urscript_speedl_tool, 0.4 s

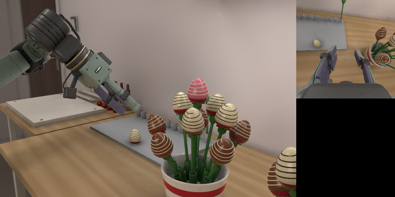R -53 183 678, 65 73 23, 53 -21 -83, 50. Base. Camera 358, 0 24 97, 100 1 0

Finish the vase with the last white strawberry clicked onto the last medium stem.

speedl(in_tool([0.031, -0.196, 0.129, 0.32, 0.02, 0.08]), a=5)
rq_move(148)
set_base([0.000, 0.000, 0.000])
